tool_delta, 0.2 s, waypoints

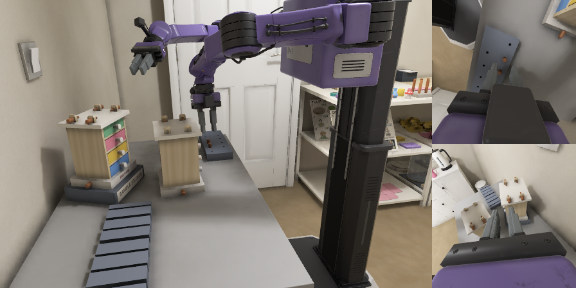R -242 116 952, -21 45 -87, -97 2 24, 21. L -36 335 1016, 6 98 -17, -94 0 -33, 29. Base. Camera 428, -1 36 93, 100 3 0

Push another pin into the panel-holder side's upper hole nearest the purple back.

R501499501 L497501508499500500500 B500500500
